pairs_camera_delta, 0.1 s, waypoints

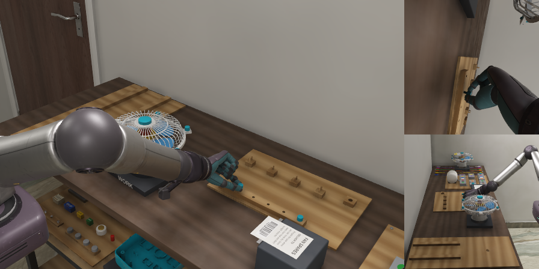R 93 133 1158, 79 53 31, 2 -52 86, 2, tips 15 35 125, 16 58 126, 7 45 63, -10 43 56, -22 42 51. Base. Camera 751, 3 -86 -52

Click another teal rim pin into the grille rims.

position x=+0 y=+4 z=+3 rotation rx=-0.1 ry=+0.0 rz=+0.0 grip=-2 thumb thumb_x=+2 thumb_y=+14 thumb_z=-4 index index_x=+2 index_y=-13 index_z=-4 middle middle_x=+0 middle_y=+0 middle_z=+0 ring ring_x=+0 ring_y=-1 ring_z=+0 little little_x=+0 little_y=+0 little_z=+0 | base forward=+0 left=+0 turn_left=+0.0
